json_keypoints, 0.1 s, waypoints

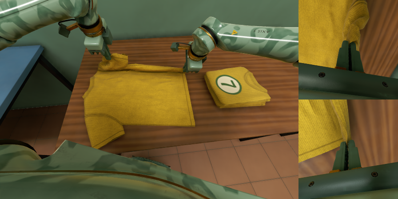R 611 -62 51, 33 7 -94, 92 19 34, 4. L 522 279 127, 22 6 -97, 95 21 23, 2. Base. Head 14 60. Camera 191 16 423, 49 12 -87, 24 -97 0
{"right": {"points": [571.2, -70.4, 163.4, 600.4, -64.4, 46.5, 622.1, -59.9, 54.6]}, "left": {"points": [494.9, 272.6, 243.5, 532.2, 281.7, 129.3, 511.1, 277.1, 124.2]}, "base": [0.0, 0.0, 0.000], "head": [0.244, 1.047]}

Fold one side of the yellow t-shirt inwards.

{"right": {"points": [554.0, -74.3, 156.9, 591.4, -66.3, 42.5, 612.0, -62.1, 51.9]}, "left": {"points": [463.0, 265.6, 232.7, 498.0, 274.2, 117.7, 476.8, 269.6, 113.0]}, "head": [0.241, 1.046]}
